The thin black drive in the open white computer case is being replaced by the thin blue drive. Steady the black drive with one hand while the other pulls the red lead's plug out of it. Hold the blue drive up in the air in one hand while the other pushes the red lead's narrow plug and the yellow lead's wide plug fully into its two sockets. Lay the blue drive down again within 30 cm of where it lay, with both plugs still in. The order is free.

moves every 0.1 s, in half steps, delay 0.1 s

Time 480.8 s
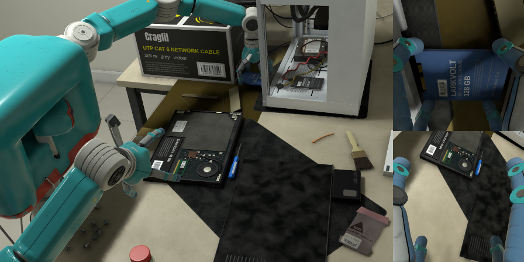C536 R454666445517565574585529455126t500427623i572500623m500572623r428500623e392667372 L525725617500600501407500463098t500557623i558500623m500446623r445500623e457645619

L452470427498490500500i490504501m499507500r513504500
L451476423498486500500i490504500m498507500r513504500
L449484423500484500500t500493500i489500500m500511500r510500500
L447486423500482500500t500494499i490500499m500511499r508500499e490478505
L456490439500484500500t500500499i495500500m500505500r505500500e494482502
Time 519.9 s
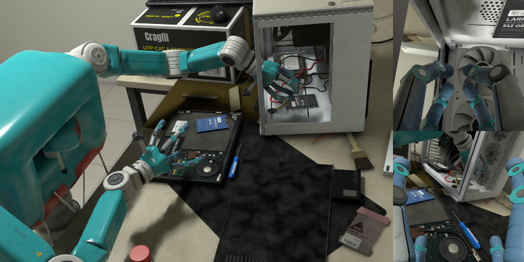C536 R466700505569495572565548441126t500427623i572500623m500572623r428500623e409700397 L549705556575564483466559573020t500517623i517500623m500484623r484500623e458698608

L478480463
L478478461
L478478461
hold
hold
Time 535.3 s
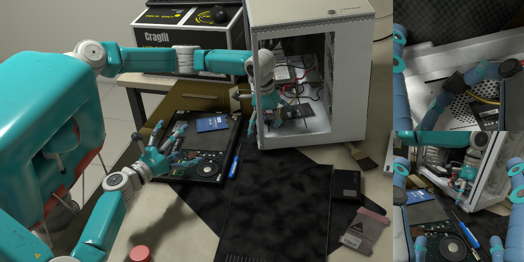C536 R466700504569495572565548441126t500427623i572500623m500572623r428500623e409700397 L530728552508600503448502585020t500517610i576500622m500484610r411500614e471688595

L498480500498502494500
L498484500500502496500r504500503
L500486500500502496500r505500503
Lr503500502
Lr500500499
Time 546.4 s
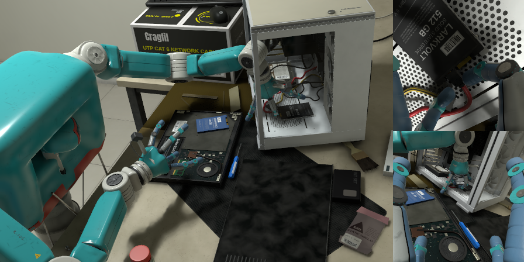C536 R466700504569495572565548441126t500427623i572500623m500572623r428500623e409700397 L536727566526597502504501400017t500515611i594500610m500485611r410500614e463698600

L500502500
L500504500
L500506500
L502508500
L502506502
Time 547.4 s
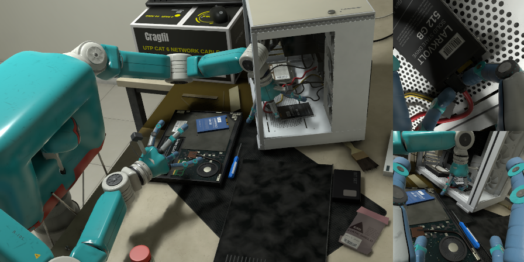C536 R466700504569495572565548441126t500427623i572500623m500572623r428500623e409700397 L537729566526597502504501400016t500515611i594500610m500486610r410500614e463698599

hold
hold
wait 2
L498500502m500498502
L498502502
hold
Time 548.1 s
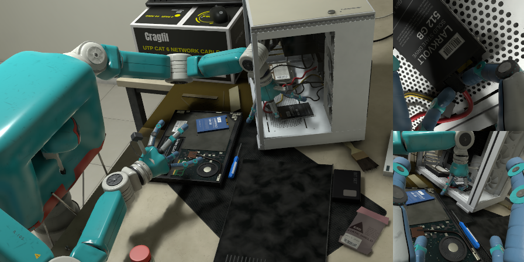C536 R466700504569495572565548441126t500427623i572500623m500572623r428500623e409700397 L537729566526596502504501400017t500515611i594500610m500485611r410500614e463698600

L498504502
hold
Lm500497502
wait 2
Lt500495500i502500498m500504501r494500495
hold
Lt500495500m500505500
Lt500500499m500501499
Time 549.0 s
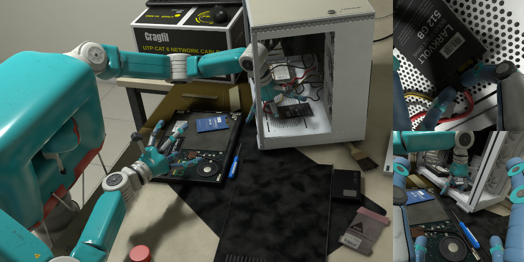C536 R466700504569495572565548441126t500427623i572500623m500572623r428500623e409700397 L537729566526596502504501400011t500512611i594500610m500487611r407500611e463698600

L498502500t500497497i501500499m500505496
Lr501500501
L498502500t500496498i499500500m500506497r502500502
hold
L498502500
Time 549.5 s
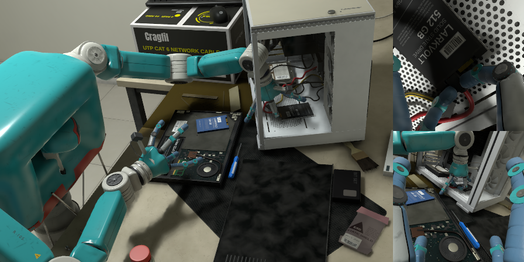C536 R466700504569495572565548441126t500427623i572500623m500572623r428500623e409700397 L537729566526596502504501400010t500511611i592500612m500488610r405500610e463698600

L498504500r501500501
Li503500498r501500501
hold
hold
hold
hold
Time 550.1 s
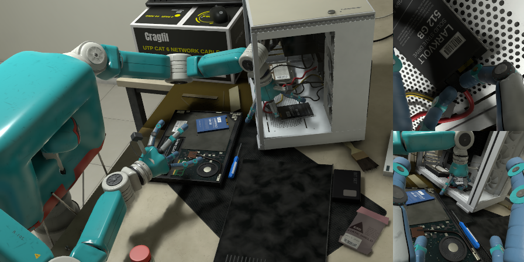C536 R466700504569495572565548441126t500427623i572500623m500572623r428500623e409700397 L537729566526596502504501400010t500511611i592500613m500488610r407500611e463698600

hold
L498496500
L498490500500500500500
L500482500500500498500
L500474500500500496500
L498472500498500496500t500496497i500500499r501500501
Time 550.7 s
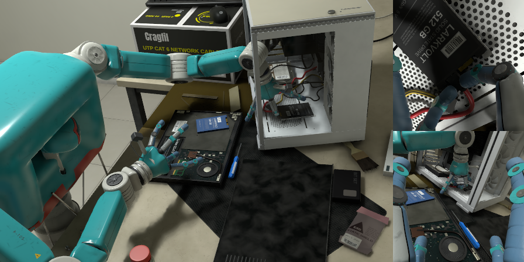C536 R466700504569495572565548441126t500427623i572500623m500572623r428500623e409700397 L537727566527596502504501400009t500511611i592500612m500489611r407500611e463698600

L498474502498500496500t500495497i499500501m500507496r503500502
L498474502500500496500i498500502m500508495r504500503
L498476500t500494496m500509494
L498478500500500498500t500493495m500510493r504500503
L498482502500500498500m500511493
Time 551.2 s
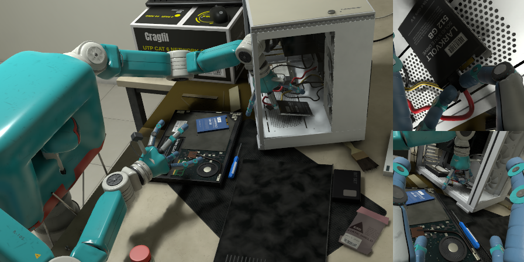C536 R466700504569495572565548441126t500427623i572500623m500572623r428500623e409700397 L537721566530595502504500400009t500511611i589500614m500488611r410500614e464696601

L500486502t500492495m500512492
L500490500500500498500t500492494m500513491
L498492500t500491493m500513490
Lm500514489
Lt500490492i499500500m500515488
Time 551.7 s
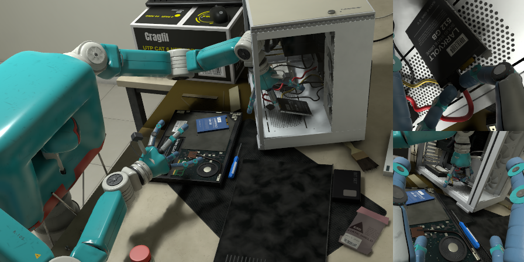C536 R466700504569495572565548441126t500427623i572500623m500572623r428500623e409700397 L537719566531595502504500400009t500511612i589500614m500489612r414500616e464695601

hold
L498500500t500489491i498500501m500516487r501500500
L496508492500500502500i495500503m500517486
L495516484500500504500t500488490i494500504m500518485r502500501
L495522482500498504500r504500502
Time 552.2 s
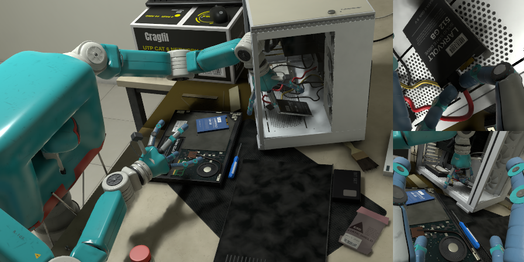C536 R466700504569495572565548441126t500427623i572500623m500572623r428500623e409700397 L537720565530595502504500400009t500511612i586500616m500488612r415500617e464696600

L495526482500498504500t500487490i495500503m500519484r505500503
L495528486t500487489m500520483r505500503
L496524494498500502500
L498520498t500486488i497500501m500521481r503500502
L498514500
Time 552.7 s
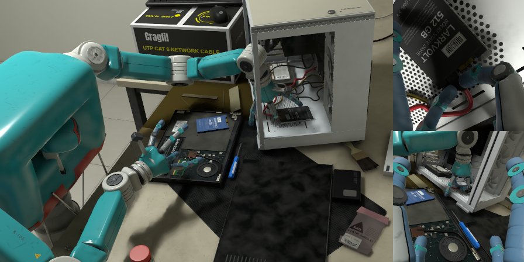C536 R466700504569495572565548441126t500427623i572500623m500572623r428500623e409700397 L536728562527596501505500400008t500510612i580500620m500489612r420500620e464699598

L498506500t500485487i497500501m500522480r502500501
hold
hold
L500498500500500500500i498500501r501500500
hold
Lr502500501
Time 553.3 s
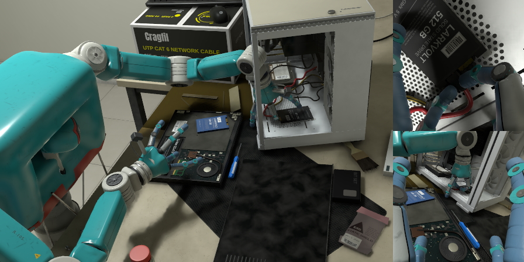C536 R466700504569495572565548441126t500427623i572500623m500572623r428500623e409700397 L536729561528596501505500400009t500510612i576500621m500488612r423500621e463700597

hold
L498496500
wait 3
Lt500489491m500517487
Lt500497498m500506497
Lt500501500m500499500
L500498500t500503500m500498500
Lt500504500m500496500
Lt500504500m500496500
Lt500503500i504500498r496500498
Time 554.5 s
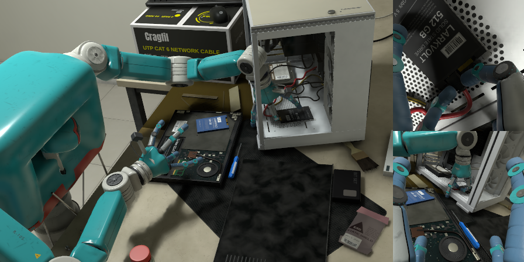C536 R466700504569495572565548441126t500427623i572500623m500572623r428500623e409700397 L536729561528596501505500400014t500514612i575500622m500486612r425500622e463700597

Li512500494r488500494
L498498502i514500492r485500491
L498504502t500500499i511500493r486500491
L500508500i510500492m500500499r492500494
L500506500i508500494r494500495
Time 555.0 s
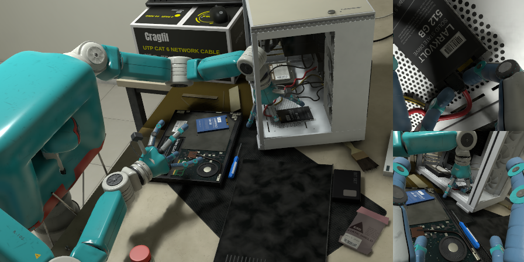C536 R466700504569495572565548441126t500427623i572500623m500572623r428500623e409700397 L536730562528596501505500400018t500516611i589500614m500484612r411500614e463700597

Lr495500495
L498500502502500502500m500500501r497500497
Lt500500501r498500498
L498500500500500500500t500499500m500502499r496500497
Lt500497498i498500502m500505497r498500499
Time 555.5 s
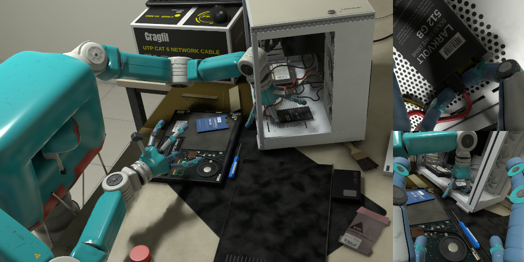C536 R466700504569495572565548441126t500427623i572500623m500572623r428500623e409700397 L536730561527596502505500400017t500515611i596500609m500485611r408500613e463700597

Li495500504r501500501
L498502502t500498499i494500505m500503498r504500503
Lt500501502m500498502
Lt500502502r501500500
L500502500i501500499r499500499
L500504500i503500498r498500498
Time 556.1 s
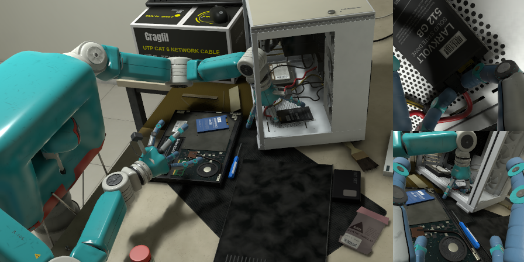C536 R466700504569495572565548441126t500427623i572500623m500572623r428500623e409700397 L536730561527596501505500400012t500513609i590500614m500487609r411500614e463700597

Lr497500498
Lr497500498
Li502500498r497500498
Li502500498
Lt500500501m500500501r498500498
Lt500496498i499500501m500507496r501500500
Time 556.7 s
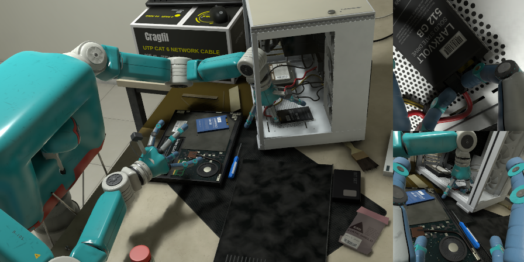C536 R466700504569495572565548441126t500427623i572500623m500572623r428500623e409700397 L536730561527596502505500400013t500513609i594500611m500487609r406500611e463700597

Lt500491494i495500504m500514490r503500502
Lt500488492m500518486r504500503
L498502502i495500504r504500503
Lt500488492i494500504r503500502
Li494500504m500518486
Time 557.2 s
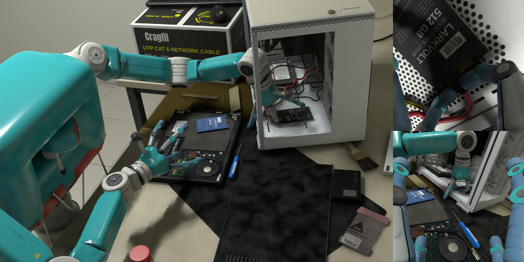C536 R466700504569495572565548441126t500427623i572500623m500572623r428500623e409700397 L536730561527596501505500400010t500512609i589500614m500488609r414500617e463700597

Li494500504
Li494500503r499500499
hold
Li496500502
Li495500502
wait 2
